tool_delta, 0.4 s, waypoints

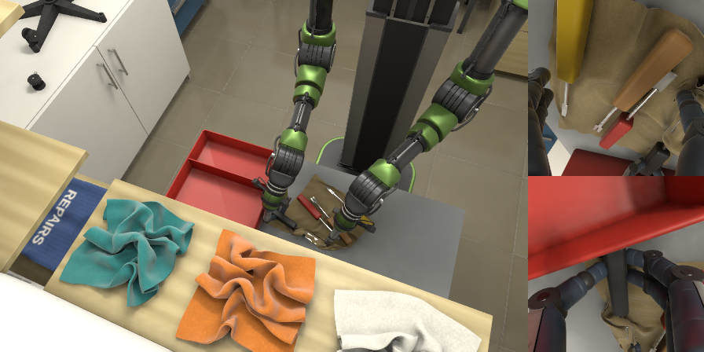R -48 1154 498, 0 100 0, 61 0 80, 16, tips 0 -17 144, 12 16 146, -12 16 146. L 146 1150 464, -5 95 30, -54 22 -81, 126, tips 0 74 146, 12 -73 147, -12 -73 146. Base. Camera 1183, -7 88 48, 100 8 0

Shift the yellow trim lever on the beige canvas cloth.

R501500500500500500485t500523489i500479491m500480491 L504498506504501498499t500499501i500500500m500500500
